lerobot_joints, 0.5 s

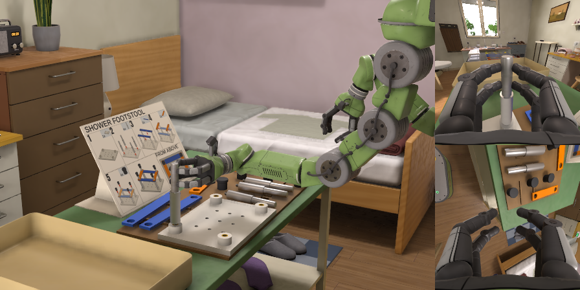R joints -17 -34 72 91 132 132 137, 467 -77 205, 40 13 -91, 89 18 42, 32, tips 18 -24 147, 18 24 146, -18 24 146, -18 -24 146. L joints 11 12 17 60 -63 -94 -152, 532 532 185, 2 100 2, 100 -2 -1, 13, tips 19 13 145, 18 -16 146, -18 -16 146, -18 14 145. Torso joints 749. Base. Camera -691 1517 741, 70 -65 -29, -68 -73 1
{"right_j1.pos": -17.0, "right_j2.pos": -33.5, "right_j3.pos": 72.3, "right_j4.pos": 90.8, "right_j5.pos": 132.1, "right_j6.pos": 132.0, "right_j7.pos": 136.8, "right_grip.pos": 25, "right_thumb_x.pos": 18.4, "right_thumb_y.pos": -24.1, "right_thumb_z.pos": 146.6, "right_index_x.pos": 18.4, "right_index_y.pos": 23.8, "right_index_z.pos": 146.3, "right_middle_x.pos": -18.4, "right_middle_y.pos": 23.8, "right_middle_z.pos": 146.3, "right_ring_x.pos": -18.4, "right_ring_y.pos": -23.8, "right_ring_z.pos": 146.3, "left_j1.pos": 10.6, "left_j2.pos": 12.2, "left_j3.pos": 16.8, "left_j4.pos": 60.2, "left_j5.pos": -63.2, "left_j6.pos": -93.5, "left_j7.pos": -151.8, "left_grip.pos": 11, "left_thumb_x.pos": 18.6, "left_thumb_y.pos": 13.2, "left_thumb_z.pos": 145.3, "left_index_x.pos": 18.4, "left_index_y.pos": -16.3, "left_index_z.pos": 145.7, "left_middle_x.pos": -18.4, "left_middle_y.pos": -15.8, "left_middle_z.pos": 145.7, "left_ring_x.pos": -18.4, "left_ring_y.pos": 13.9, "left_ring_z.pos": 145.4, "t1.pos": 748.6, "forward.pos": 0.0, "left.pos": 0.0, "turn_left.pos": 0.0}

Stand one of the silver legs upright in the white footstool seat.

{"right_j1.pos": -17.0, "right_j2.pos": -33.6, "right_j3.pos": 72.4, "right_j4.pos": 90.8, "right_j5.pos": 132.1, "right_j6.pos": 132.1, "right_j7.pos": 136.8, "right_grip.pos": 26, "right_thumb_x.pos": 18.4, "right_thumb_y.pos": -24.3, "right_thumb_z.pos": 146.7, "right_index_x.pos": 18.4, "right_index_y.pos": 23.8, "right_index_z.pos": 146.9, "right_middle_x.pos": -18.4, "right_middle_y.pos": 23.8, "right_middle_z.pos": 146.9, "right_ring_x.pos": -18.4, "right_ring_y.pos": -23.8, "right_ring_z.pos": 146.9, "left_j1.pos": 10.5, "left_j2.pos": 12.1, "left_j3.pos": 16.7, "left_j4.pos": 60.1, "left_j5.pos": -63.0, "left_j6.pos": -93.5, "left_j7.pos": -151.6, "left_grip.pos": 17, "left_thumb_x.pos": 18.7, "left_thumb_y.pos": 19.1, "left_thumb_z.pos": 145.9, "left_index_x.pos": 18.4, "left_index_y.pos": -21.7, "left_index_z.pos": 145.9, "left_middle_x.pos": -18.4, "left_middle_y.pos": -21.3, "left_middle_z.pos": 145.8, "left_ring_x.pos": -18.4, "left_ring_y.pos": 19.6, "left_ring_z.pos": 145.6, "t1.pos": 748.4, "forward.pos": 0.0, "left.pos": 0.0, "turn_left.pos": 0.0}
